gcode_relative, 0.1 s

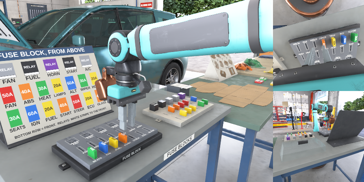R 451 -90 83, 0 0 -100, 18 98 0, 24. Camera 123 389 354, 51 -81 -28, -85 -53 1

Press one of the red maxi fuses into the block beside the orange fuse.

G91 G1 X-0.5 Y-22.6 Z0.4
